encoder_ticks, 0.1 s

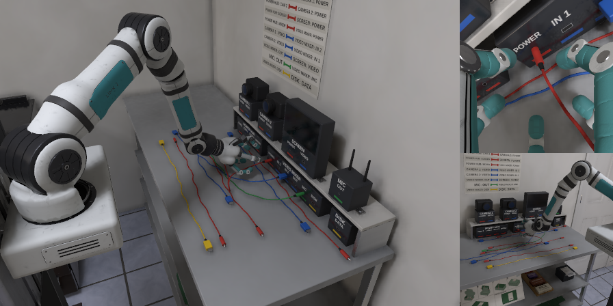R joints -37 56 105 -138 46 -12, 664 310 76, 87 6 -49, -49 0 -87, 74, tips 0 -43 147, 41 -13 146, 28 39 146, -25 35 146, -41 -13 147. Torso joints 790. Base. Camera 179 -628 755, 33 78 -53, 92 -39 0
1622,2689,3241,482,2571,1909,74,0,-43,147,41,-13,146,28,39,146,-25,35,146,-41,-13,147,790,0,0,2048

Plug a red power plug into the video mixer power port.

1587,2643,3318,505,2601,1926,76,0,-44,147,42,-14,146,30,41,145,-26,36,146,-42,-13,147,790,0,0,2048
